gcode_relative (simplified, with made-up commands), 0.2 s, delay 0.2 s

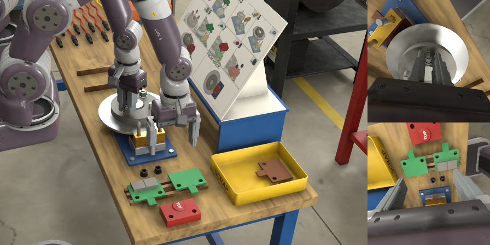R 373 -279 161, 0 0 -100, -100 5 0, 94. L 352 -19 101, 0 1 -100, -58 81 1, 18. Base. Camera -112 -1325 1070, 35 72 -59, 91 -40 6

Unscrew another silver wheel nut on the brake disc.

T2 G91 G1 X0.0 Y0.0 Z0.0 A-0.1 B-0.1 C23.1 S0.5
